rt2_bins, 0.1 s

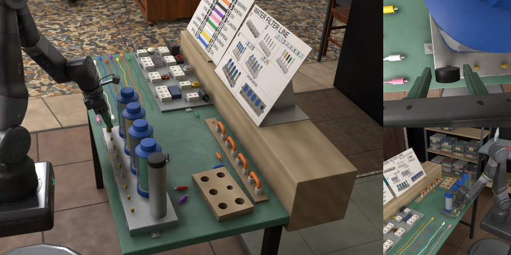R 374 204 76, 30 2 -95, 7 -100 0, 53. Base. Camera 330 -1166 957, 21 80 -56, 97 -23 2

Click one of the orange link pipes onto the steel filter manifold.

0 128 128 134 128 128 128 132 128 128 128
